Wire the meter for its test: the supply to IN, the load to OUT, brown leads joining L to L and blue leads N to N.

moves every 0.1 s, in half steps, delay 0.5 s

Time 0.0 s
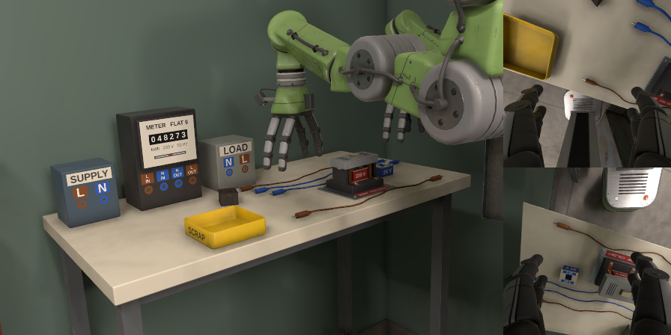C513 R595556565500600500440500420126t518426647i518574647m482574647r482426647e622520498 L520555510500600500560500580126t518574647i518426647m482426647r482574647e552508440

R500498497 L500498497
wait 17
L502500496
L506500488
R502498496 L511498479
R502498493 L523498465e515516471
R504498492e500500500 L532498453e521530461
R504498492 L534498446e523534457
R502498493e500498500 L533498447e520528460
R502500496 L527500459e517520469
R502500496 L518500474e510508480
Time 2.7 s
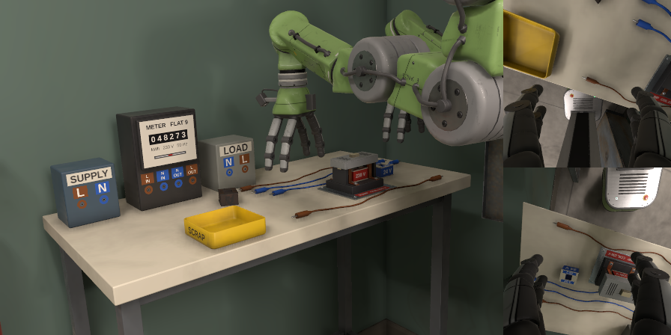C513 R595556565500600500440500420126t518426647i518574647m482574647r482426647e622520497 L522555507500600500560500580126t518574647i518426647m482426647r482574647e554509437

L509500486e504504492
hold
hold
hold
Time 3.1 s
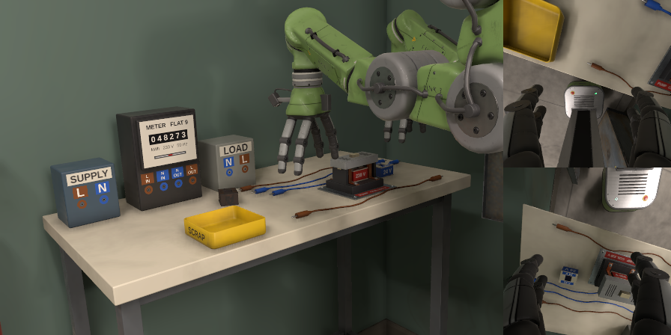C513 R596556563500600500440500420126t518426647i518574647m482574647r482426647e623520497 L529555497500600501560500580126t518574647i518426647m482426647r482574647e558516428

hold
hold
hold
L502498496
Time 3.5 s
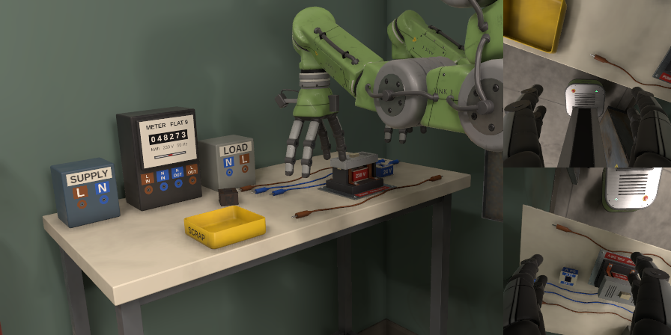C513 R596556563500600500440500420126t518426647i518574647m482574647r482426647e623521497 L531555495500600500560500580126t518574647i518426647m482426647r482574647e559516427

hold
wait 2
B503502498
B510506491
L498500497 B521513481
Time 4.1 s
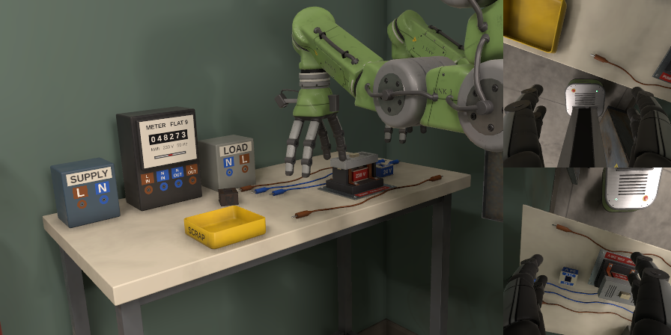C513 R596556563500600500440500420126t518426647i518574647m482574647r482426647e623521497 L531555494500600500560500580126t518574647i518426647m482426647r482574647e559516427

B532519471
B542525464
L490504500 B550529458
B555531454
B556532452
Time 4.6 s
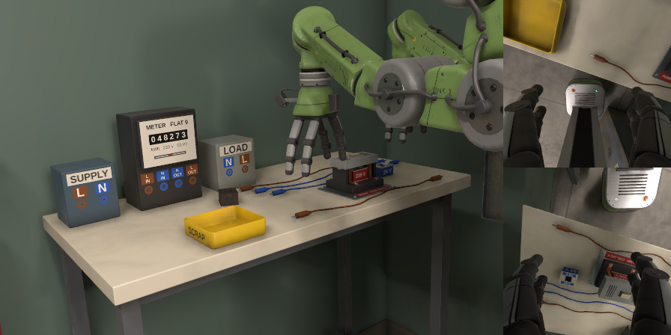C513 R596556564500600500438500421126t518426647i518574647m482574647r482426647e620521497 L530555496499600500562500579126t518574647i518426647m482426647r482574647e554516429

B555531452
B551529455
B545526460
B537522468
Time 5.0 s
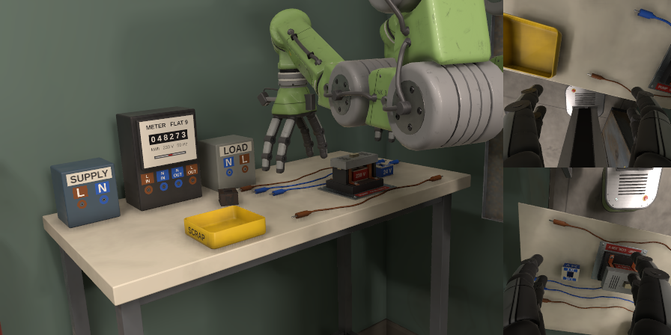C513 R590555568500600500430500429126t518426647i518574647m482574647r482426647e606521499 L516555508500600500570500571126t518574647i518426647m482426647r482574647e533516439

B527516476
B516509486
hold
hold
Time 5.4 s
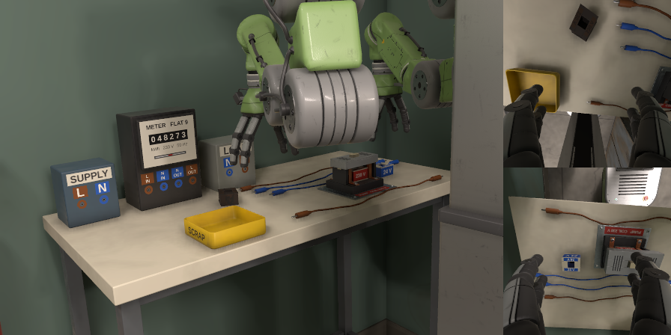C513 R583556575500600500421500439126t518426647i518574647m482574647r482426647e591521504 L502555525500600500579500561126t518574647i518426647m482426647r482574647e511516454

hold
hold
hold
hold
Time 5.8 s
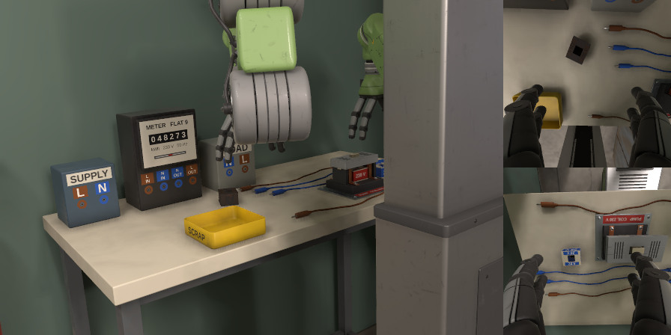C513 R581556578500600500417500444126t518426647i518574647m482574647r482426647e586520506 L497556533500600500583500556126t518574647i518426647m482426647r482574647e503516460

hold
hold
hold
hold
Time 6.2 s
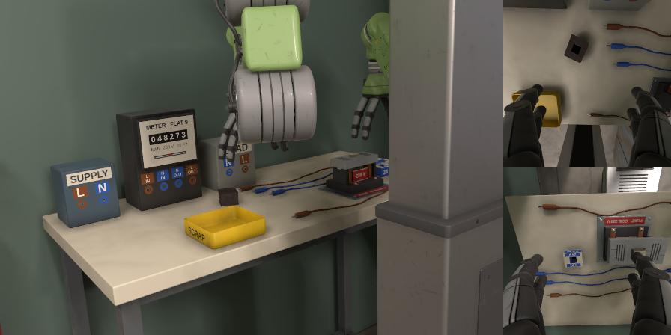C513 R583556578500600500417500444126t518426647i518574647m482574647r482426647e586521506 L499555533500600500583500556126t518574647i518426647m482426647r482574647e504516460

hold
B497506500
B493516500
B490524500
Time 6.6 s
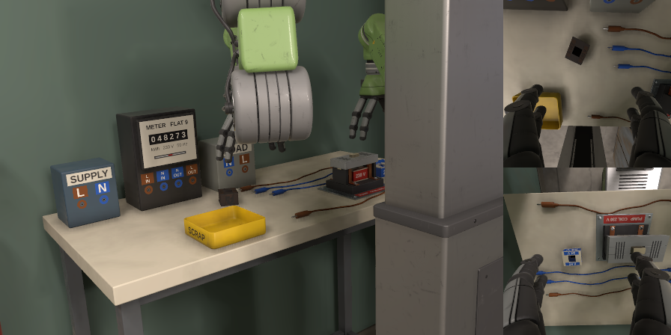C513 R582556578500600500417500444126t518426647i518574647m482574647r482426647e586521506 L498555533500600500583500557126t518574647i518426647m482426647r482574647e503516460

B491522500
hold
hold
hold
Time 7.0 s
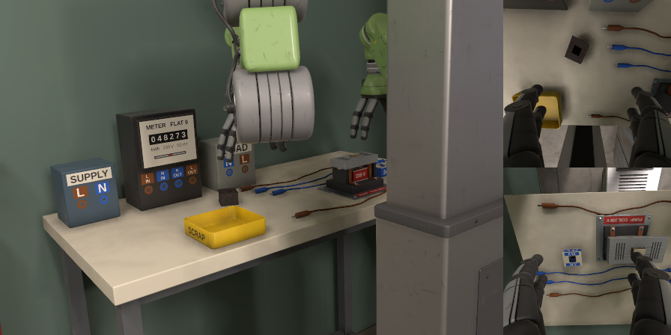C513 R581556577500600499417499444126t518426647i518574647m482574647r482426647e584520504 L498555533500600499583501556126t518574647i518426647m482426647r482574647e502516457

hold
hold
hold
hold
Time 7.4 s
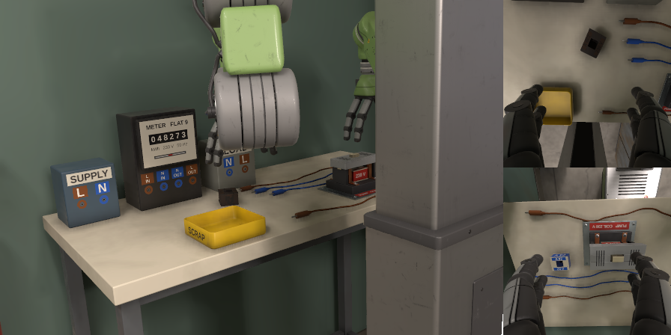C513 R575554568501600501417501444126t518426647i518574647m482574647r482426647e581521498 L491555523501600501582499557126t518574647i518426647m482426647r482574647e498516452

hold
hold
hold
R500502503500504500500t500501500i500499500m500499500r500501500 L501500502500490500500t500499500i500501500m500501500r500499500
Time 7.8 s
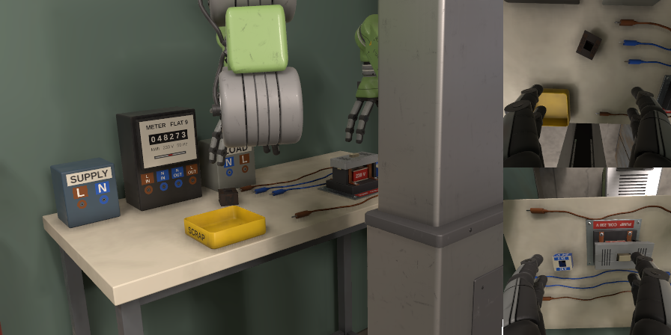C513 R578557572500600499417499444126t518426647i518574647m482574647r482426647e581520499 L494556527500600499583501556126t518574647i518426647m482426647r482574647e499516452

R498502501500510500500t500507500i500494500m500494500r500506500 L499498496500478500500t500493500i500507500m500507500r500493500e500514503
R496498498503518500500t500512500i500488500m500488500r500512500 L494498489500460500500t500488500i500512500m500512500r500488500
R495496496502524499500t500511500i500489500m500489500r500511500 L492498489500444500500t500489500i500511500m500511500r500489500
R493496498500530500500t500509499i500490499m500490499r500510499 L492498486500428500500t500491500i500511500m500511500r500489500
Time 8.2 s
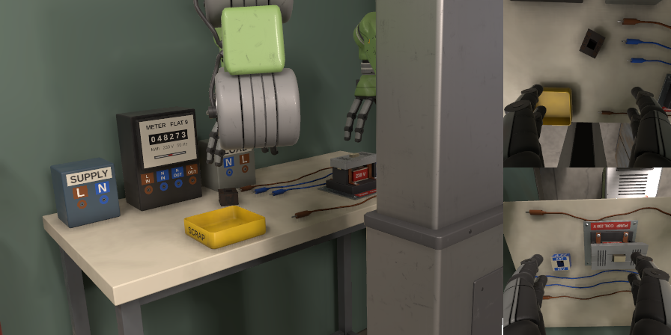C513 R577556570500600500417500444126t518426647i518574647m482574647r482426647e581521499 L493555525500600500583500557126t518574647i518426647m482426647r482574647e499516452

R494498499500534500500t500506500i500489500m500489500r500511500 L495500486500418500500t500494500i500511500m500511500r500489500
R499500498500536500500t500505500i500489500m500489500r500511500 L499502486500414500500t500495500i500511500m500511500r500489500
R504500499500536500500t500505500i500488500m500488500r500512500 L502502483500414500500t500495500i500511500m500511500r500489500
R510504500501538502500t500507500i500489497m500489497r500511497 L507504480500414500500t500494500i500511497m500511497r500489497
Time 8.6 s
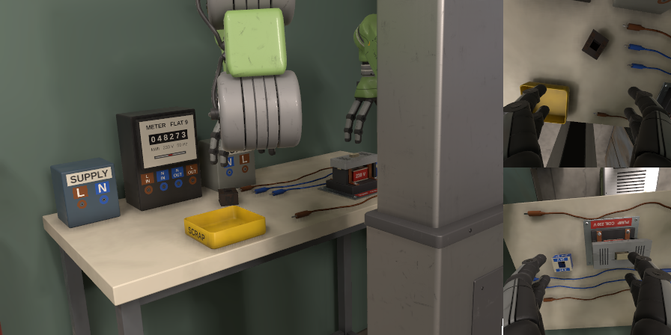C513 R577556571500600500413500452112t518436647i518564647m482564647r482436647e581522499 L493555525500600500569500573113t518564647i518436647m482436647r482564647e498519452

R513504500501538502500t500508500i500489492m500488492r500511492 L511504482500414500500t500492499i500511492m500511492r500489492
R518506501500536500500t500508500i500487486m500487486r500513486 L515506481500412500500t500491499i500512486m500512486r500488486
R522506503500536500500t500509496i500488487m500489487r500512487 L521508481500412500500t500491496i500512487m500512487r500488487
R527508502500538500500t500509493i500489492m500490492r500511492 L527510479499412498500t500491493i500511492m500511492r500489492
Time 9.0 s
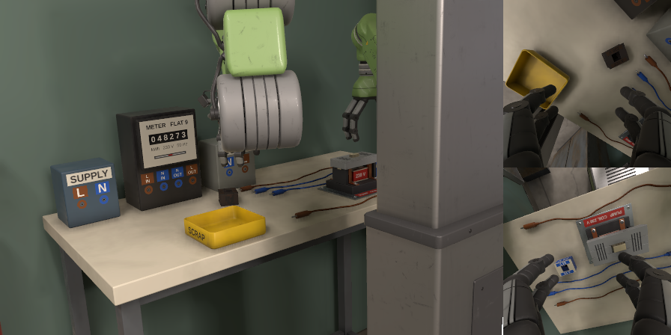C513 R576556571500600500403500474091t518444647i518551647m482551647r482449647e581521499 L492555522500600500517500599091t518556647i518449647m482449647r482551647e498521450

R529510498500538500500t500509490i500490497m500490497r500510497 L530510480499414498500t500491490i500511497m500511497r500489497
R535510496502536499500t500512488i500494499m500494499r500506499 L534512482500414500500t500488488i500506499m500506499r500494499
R538510494502536499500t500510491i500494500m500494500r500506500 L535512483500412500500t500490491i500506499m500506499r500494499
R541510491500536500500t500508495i500495500m500495500r500505500 L538512484500412500500t500492495i500505499m500505499r500495499
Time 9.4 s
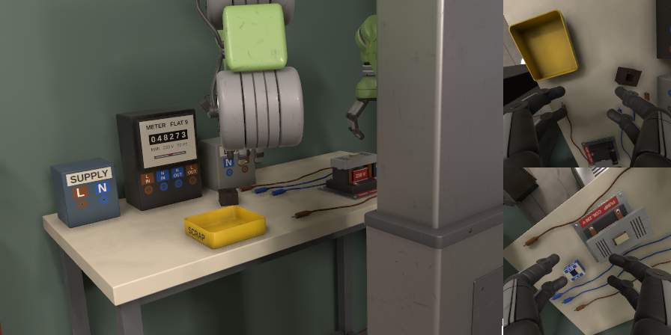C513 R579557572500600500400500501064t518454647i518534636m482534636r482466636e582523500 L494557519500600501455499589065t518546646i518465636m482465636r482535636e499523446

R543510490500536500500t500506499 L539512485500412500500t500494499i500504500m500504500r500496500
R544512489500536500500t500505500 L540514487502412499500t500495500
R544514489500536497500t500507500e510504493 L540514490500412497500t500493500
R543514487500534497500t500504498i500496498m500496498r500504498e508504491 L541514491499412498500t500495499i500505498m500505498r500495498e504506499
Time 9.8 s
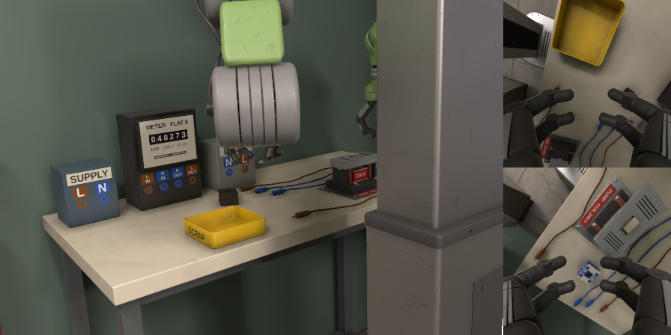C513 R586560572500600501404500528039t518469634i518524631m482524631r482476631e584526500 L501559515500600500411499546040t518532633i518476631m482476631r482524631e501525443

R543514484502532499500t500501500i500500499m500499500r500500499 L541514494500412500500t500499500i500501500m500501500r500499500
R543518484500530500500t500501500i500501500r500499500e509506488 L539516495500414500500t500499499i500504498m500504498r500496498
R541520484500528500500m500502501e507502490 L539516498502414499500t500499501i500498501m500498501r500502501e505508504
R538522484500526500500m500501500 L537516499502412499500
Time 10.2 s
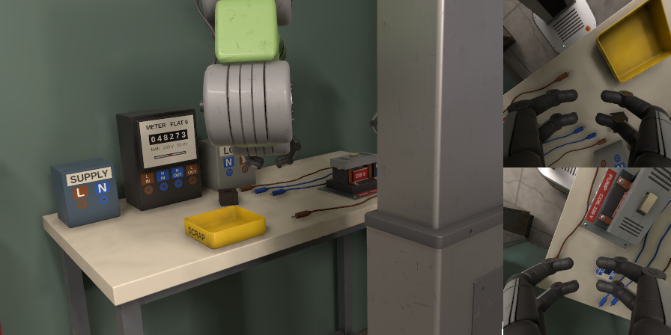C513 R595563571500600500415499553027t518476631i518520631m482520631r482480631e586528499 L509562513499600501401500484028t518524631i518480631m482480631r482520631e503528441

R533526485502524499500e504512489 L534518499502412499500e504512505
R525530486502522499500 L533518500500412500500
R517532489500516500500 L530522500500412500500
R511532492499512498500 L524528502500414500500
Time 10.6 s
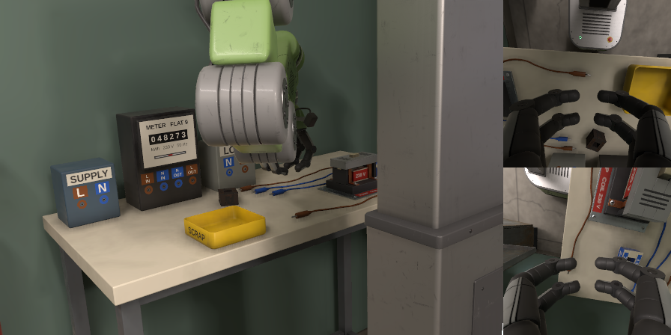C513 R604566568500600500429500571023t518480631i518519630m482518631r482481630e588529497 L518565512499600500430499429021t518520630i518483629m482483629r482517629e505530442

R506532495499508498500 L520534503502420499500t500500499e505522504
R502528496502506499500e499510498 L514536502502432499500e503518500
R500520497 L508536501502444499500
R498514497 L503528500500462500500
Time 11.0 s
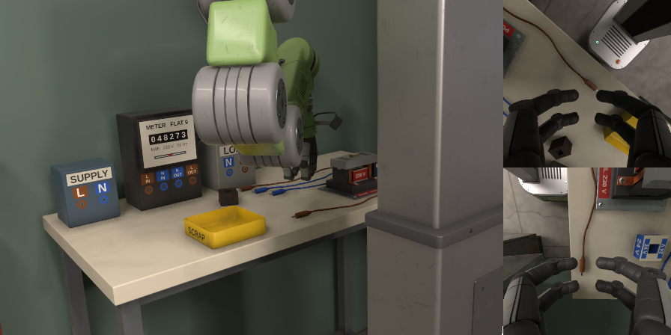C513 R610572566500600501441500581023t518480631i518520630m482519631r482480630e588531495 L525569513499600500478500402022t518519631i518481631m482481631r482519631e507532443

R499508498500502500500 L500518500500478500500
L499510498500490500500
hold
hold
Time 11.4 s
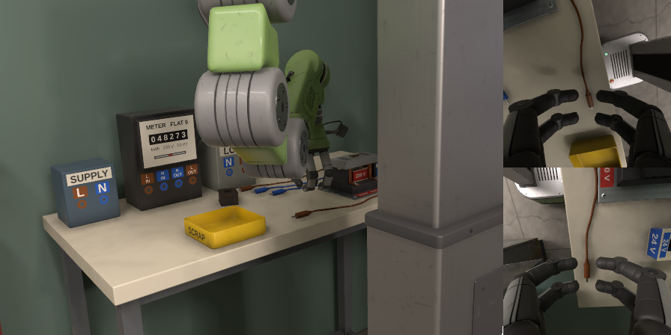C513 R612579565501600500447500585023t518480631i518520630m482519631r482480630e588535493 L529577514499600499539500408022t518519630i518481631m482481631r482519631e508540444

hold
hold
R499498496
R498496494
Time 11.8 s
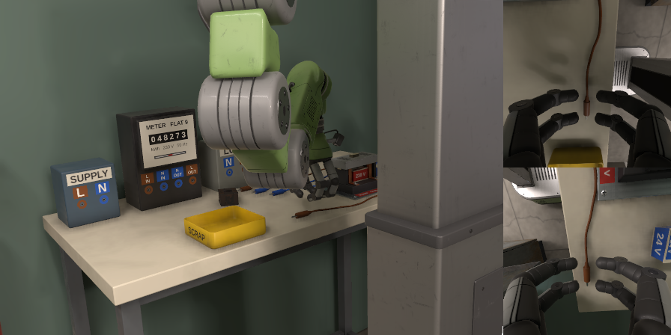C513 R612581565501600500448500585023t518480631i518520630m482519631r482480630e588536494 L530581514499600499552499415022t518519630i518481631m482481631r482519631e508542445

hold
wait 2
R498504497 L500506497
R498512497 L500514497
R498524497 L500524497
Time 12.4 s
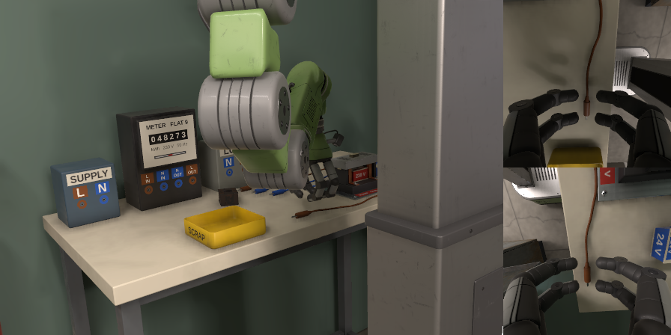C513 R612581565501600500448500585023t518480631i518520630m482519631r482480630e588536493 L530581514499600499552499415022t518519630i518481631m482481631r482519631e508542445

R498530497 L500530497
R496534495 L500534497
R498530497 L500530497
R499520496 L500520497
R500512497 L500512497
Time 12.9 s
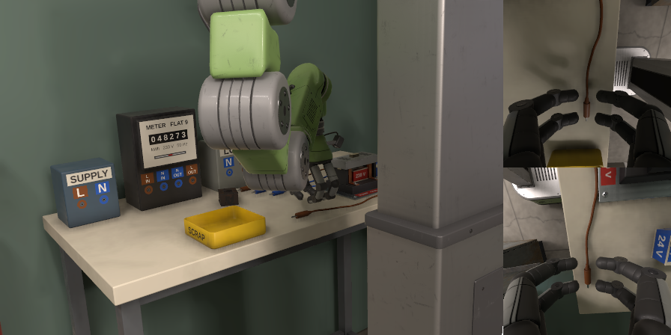C513 R611583565501600500448500585023t518480631i518520630m482519631r482480630e588537493 L530583514499600499552499415022t518519630i518481631m482481631r482519631e508544444

L499506498
hold
hold
Rt500505500i500495500m500495500r500505500 Lt500495500i500504500m500505500r500495500
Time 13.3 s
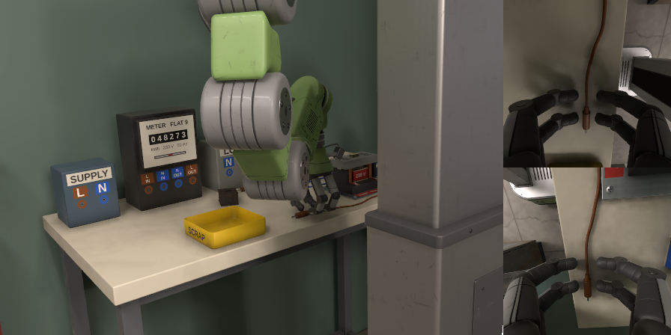C513 R611590564501600500448500585023t518480631i518520630m482519631r482480630e587540492 L530589514499600499552499415022t518519630i518481631m482481631r482519631e508547444

L499502496500502500500
Rm500495500r500505500 L499502496500500500500i500504500m500505500r500495500
R499500496500498500500t500503500i500496500m500495500r500505500 L500502497500496500500t500497500i500504500m500505500r500495500
Ri500496500m500495500r500505500 L499502498500498500500i500504500m500505500r500495500
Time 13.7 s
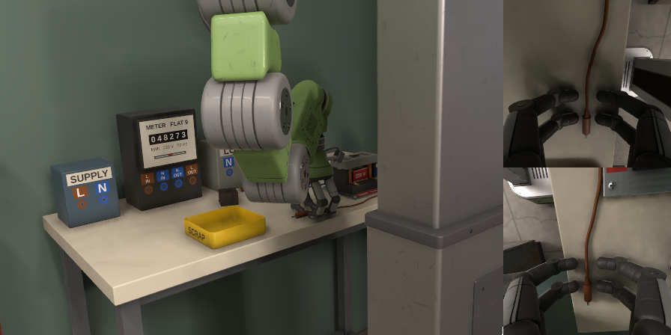C513 R611590564501600500448500585023t518481630i518520630m482519630r482480630e587541492 L530590514499600499552500415022t518519630i518481630m482481630r482519631e508547444

Rt500502500i500496500m500498500r500505500 Lt500498501i500504501m500500501r500498501
Rt500503500i500496500m500501500r500499500 Lt500497501i500504501m500499500r500501500
Rt500504501i500496501 L498502497500498500500t500496501i500504501
Ri500496501 L498502497500500500500t500496500i500505500
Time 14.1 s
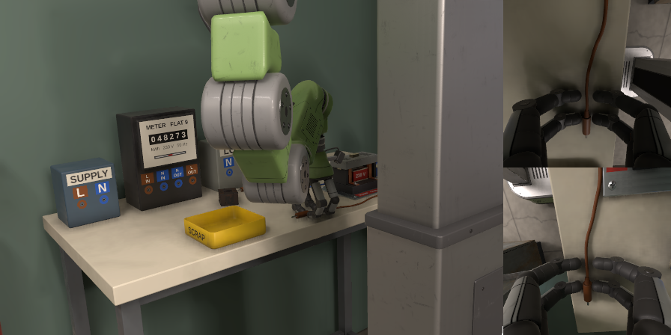C513 R611590564501600500448500585012t518486630i518514630m482514630r482486630e587541492 L530590514499600499553500415012t518514630i518486630m482486630r482514630e508547443

Rt500504500i500495500 Lt500496500i500505500
R499502498t500504500i500495500 Lt500496500i500505500
Rt500504500i500495500 Lt500496500i500505500
Rt500503497i500494496m500494497r500506497 Lt500497497i500507496m500506497r500494497
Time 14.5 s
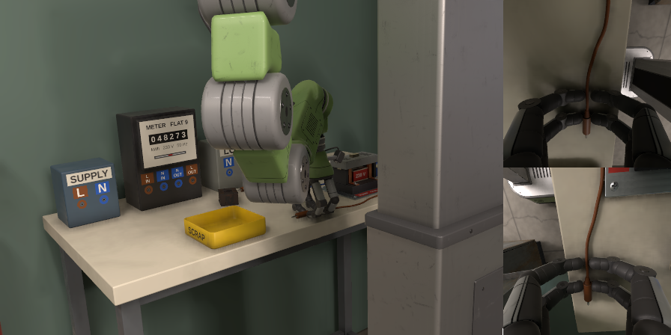C513 R611590564501600500447500585004t518490630i518510630m482514631r482487631e587541492 L530590514499600499553500415004t518510631i518490630m482486631r482514631e508547444

R499502498t500512491i500481486m500481488r500519488 Lt500488491i500520486m500520488r500480488
R499498498t500519484i500471475m500472478r500529478 L500500497t500481483i500529474m500529478r500471478
R499492498t500521482i500469471m500470475r500530475 L500492497t500479482i500531471m500530475r500470475
R500480497t500520483i500470472m500471476r500530476 L499480496i500529473
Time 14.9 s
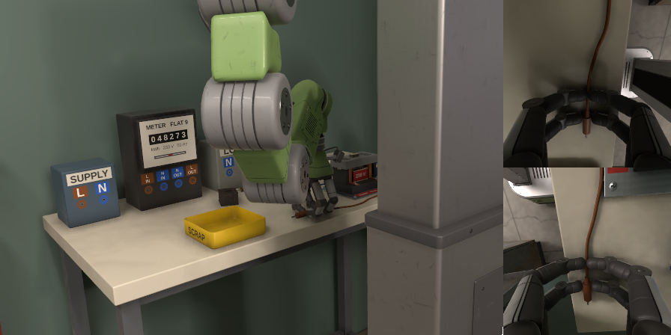C513 R611590564500600500447500585000t518492631i518507631m482514631r482486631e587541492 L530590514500600500553500415000t518508632i518492632m482486631r482514631e508547443

R499470496i500470473m500471477r500529477 L499472496t500480484r500471476
R499462496 L500466497m500530476
R499462498t500519485i500472475 L499462498
R499468498 L499468498r500470476
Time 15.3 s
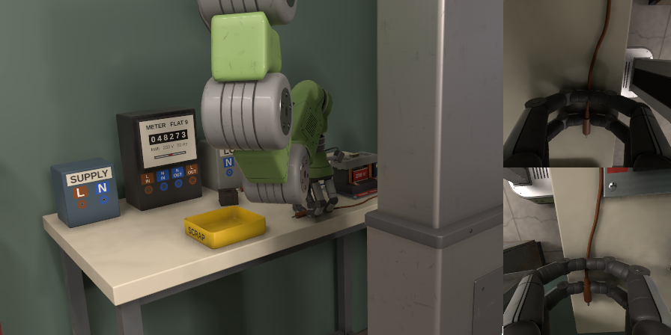C513 R611590564500600500447500585000t518494629i518506629m482511628r482489628e587540492 L530590514499600499552500415000t518506629i518496629m482489629r482511629e508547444

R499478498 L499478498
R500488497
hold
L500498497
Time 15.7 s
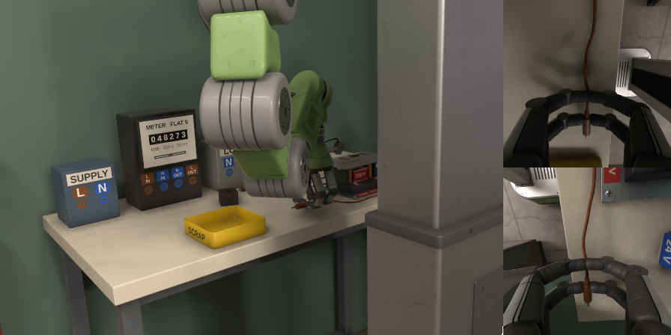C513 R611583564501600500447500585000t518495629i518504629m482511628r482489628e588538492 L530583514499600499552500415000t519506629i518495629m482489629r482511629e508544444

R499498498
hold
hold
hold
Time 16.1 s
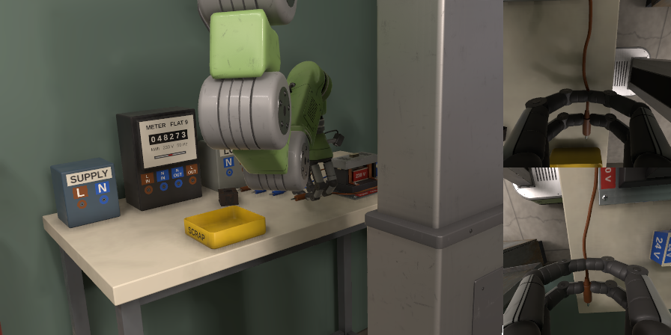C513 R611581564501600500447500585000t518495629i518504629m482511628r482489628e588536493 L530581514499600499552500415000t519506629i518495629m482489629r482511629e508542445

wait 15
R494486502 L496486498
R485472507 L492472496500502500500
R467454513 L482456493
R449440516500498500500 L471444492500504500500
R426434521500494500500 L457436490500504500500
R409438522500492500500 L443440488500506500500
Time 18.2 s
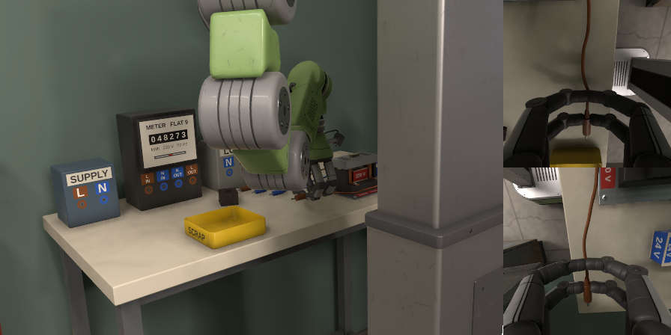C513 R611580565501600500447500585000t518495629i518504629m482511628r482489628e588536493 L530580514499600499553500415000t519505629i518495629m482489629r482511629e508542445

R392450517500490500500 L428452485500508500500
R383462511501490502500 L419464483500510500500
R380476501501488502500 L413476481500512503500
R378484492501488502500 L405484482500512503500
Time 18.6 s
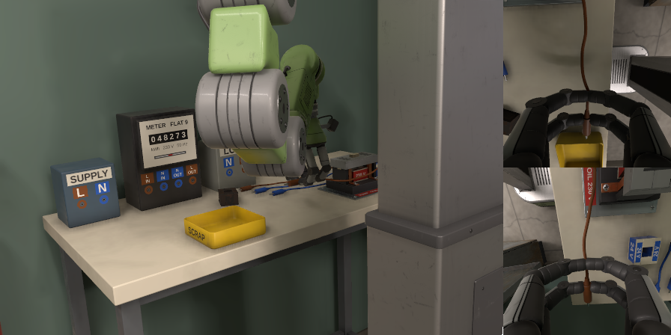C513 R600569568501600500446500584000t518495629i518504629m482511628r482489628e586530496 L524569513500600499550500414000t519505629i518495629m482489629r482511629e507534443

R377488481501486502500 L400490481500512500500
R377490473501486502500 L397492480500514500500
R379492464500486500500 L393496479501514502500
R382494457500486500500 L391496480500514503500
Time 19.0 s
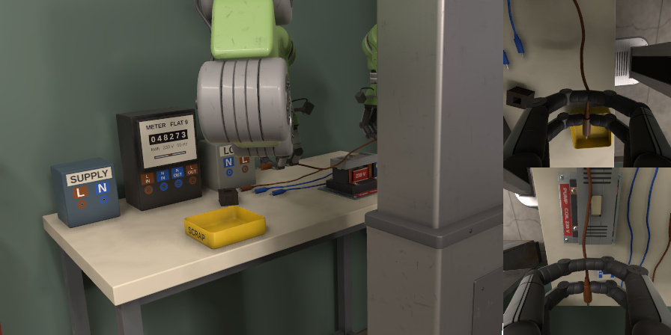C513 R577561571501600500440500580000t518495629i518504629m482511628r482489628e581525499 L508561510500600500544500410000t519505629i518495629m482489629r482511629e502526439

R387496448500484503500 L389496479500514503500
R389498441500482503500 L389496479500516503500
R393498433500482503500 L390498481500518503500
R397500428500480500500 L392500484498520501500
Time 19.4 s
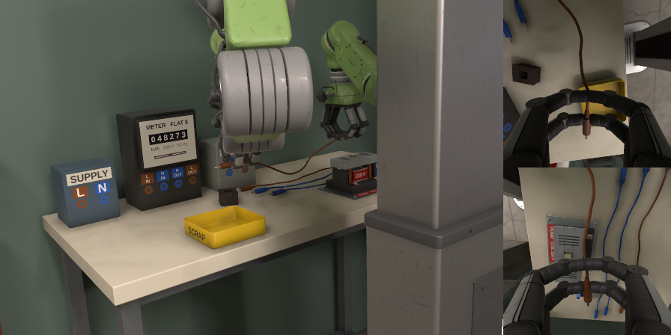C513 R551559566502600501432501573000t518495629i518504629m482511628r482489628e574524498 L486559507500600500535500406000t519505629i518495629m482489629r482511629e498524435

R398500429500476500500 L397500483500522500500
R398502432498474501500 L401500482501524502500
R393500439500470503500e454496500 L407500483501528502500
R390502445500466503500e447488503 L415502484500532503500e463498518
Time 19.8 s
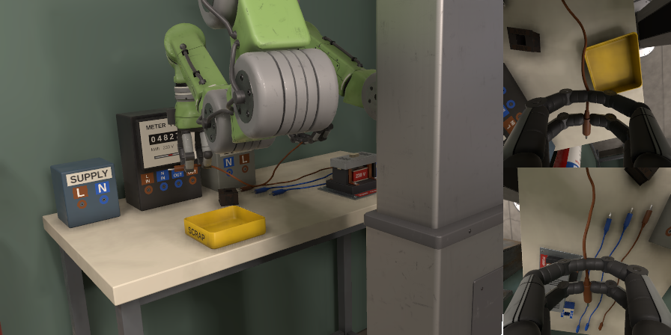C513 R527558555502600501423500564000t518495629i518504629m482511628r482489628e568524496 L463559502500600500524500403000t519505629i518495629m482489629r482511629e493523437

R388502452500462503500e438482507 L423502485500536503500
R389504457500458503500e430480508 L432504487501540502500
R388504459501450502500e428478507 L439504489501546502500
R390508461501442502500e424480505 L448508492501554502500
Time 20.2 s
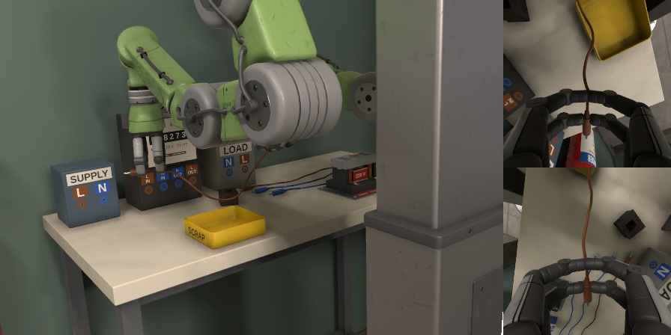C513 R505559541502600502413501549000t518495629i518504629m482511628r482489628e560523494 L441559499500600500506500400000t519505629i518495629m482489629r482511629e486521441

R392512464501434504500e424482505 L458510497501562502500
R393516466501430504500e427482503 L466516501501566502500
R401526472501430504500e428488502 L470526507500566503500e489498506
R410538481501434504500 L473538513500560503500
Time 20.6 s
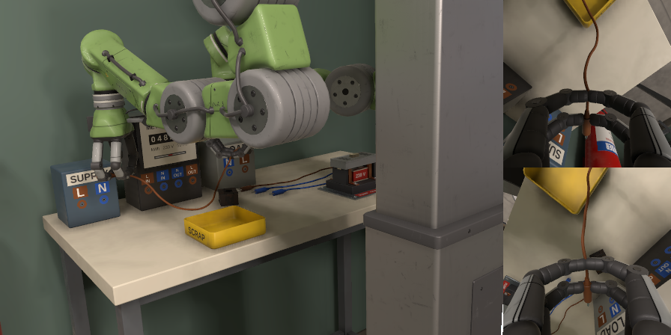C513 R481560531502600502402501520000t518495629i518504629m482511628r482489628e546519495 L426560496500600500477500403000t519505629i518495629m482489629r482511629e478519444

R425550494501448504500 L473548518501548502500
R441558505501462504500 L476554521501534502500
R463556514501478504500 L483554521501520502500
R479546519501490504500 L489546518501510502500
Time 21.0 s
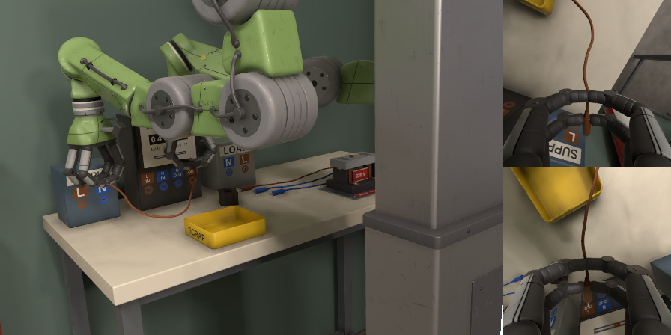C513 R459564524500600503404501472000t518495629i518504629m482511628r482489628e530515495 L418564497500600501436500423000t519505629i518495629m482489629r482511629e474518445

R491532517 L495530514
R497518512 L499516508
R500506507 L501504504
hold
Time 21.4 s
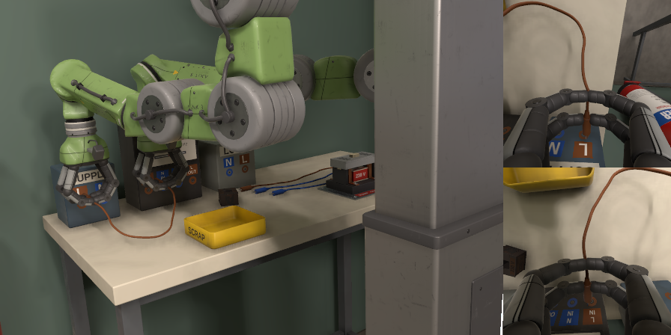C513 R445575523499600503416501446000t518495629i518504629m482511628r482489628e520514497 L412575501500600500418500443000t519505629i518495629m482489629r482511629e469521449

hold
hold
hold
hold
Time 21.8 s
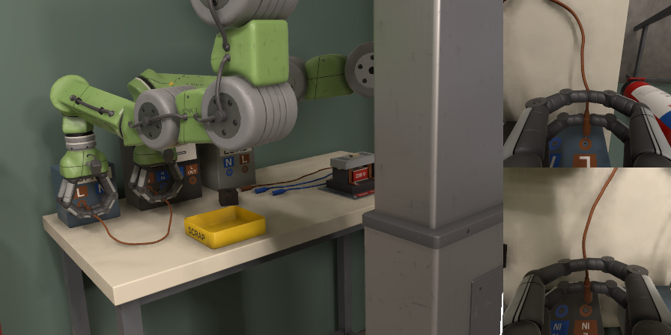C513 R443580526498600503417500445000t518495629i518504629m482511628r482489628e518515498 L410580503500600501417500445000t519505629i518495629m482489629r482511629e468523450

R507498502 L506498501
hold
R506498501
R504498499
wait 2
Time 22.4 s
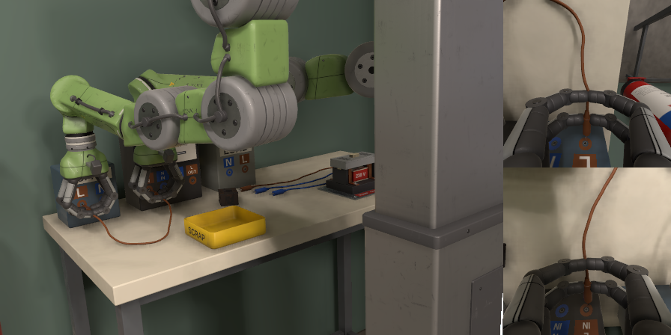C513 R443580526497600503417500445000t518495629i518504629m482511628r482489628e518515498 L411580503499600501417500444000t519505629i518495629m482489629r482511629e468523450

hold
R503498500 L503496500
R502498506 L500496503
R500498510 L499496506
R497498510 L498498507
R498500507 L497498510
R499498506 L498498507
